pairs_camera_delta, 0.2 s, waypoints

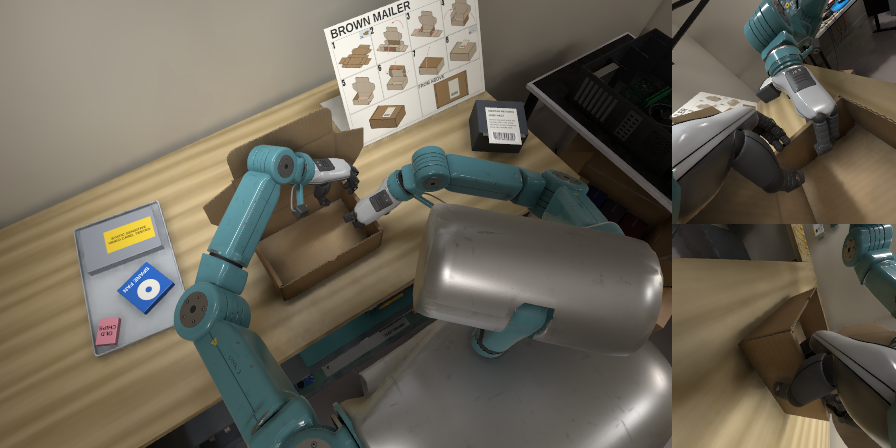R 60 -17 1022, -21 13 97, -85 47 -25, 6, tips 12 38 122, 21 59 125, 4 59 125. L 4 -65 982, 11 44 89, -84 52 -15, 43, tips 15 -17 124, 21 -76 125, 5 -75 125. Base. Camera 913, -1 -49 -87

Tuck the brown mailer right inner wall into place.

R: position x=+0 y=-1 z=+1 rotation rx=-0.2 ry=+0.1 rz=-0.1 grip=-6 thumb thumb_x=+1 thumb_y=+4 thumb_z=-1 index index_x=+0 index_y=-3 index_z=-1 middle middle_x=+0 middle_y=-2 middle_z=+0 | L: position x=-3 y=+11 z=+18 rotation rx=-1.7 ry=-2.6 rz=+1.7 grip=+2 thumb thumb_x=+0 thumb_y=+3 thumb_z=+0 index index_x=-1 index_y=-3 index_z=+1 middle middle_x=-1 middle_y=-4 middle_z=+0
